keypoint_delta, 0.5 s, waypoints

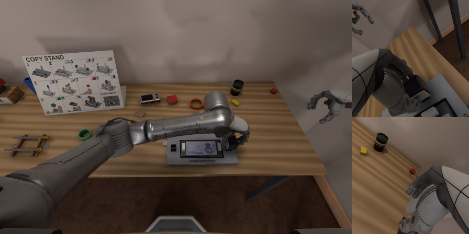R 578 503 414, 0 100 0, 0 0 100, 56, tips 13 15 135, 25 87 136, 7 87 135, -11 44 71. L 236 591 335, -1 100 -1, -100 -1 0, 39, tips 14 -22 134, 25 -77 135, 6 -77 136, -11 -46 60. Base. Head 0 52. Camera 675, 0 79 62, 100 0 0

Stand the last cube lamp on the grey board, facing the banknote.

R500500500500500495500500504t500500500i500500500m500500500r500500500 L474449498496501504505501498t500501500i500497500m500496500r500502510 B500500500
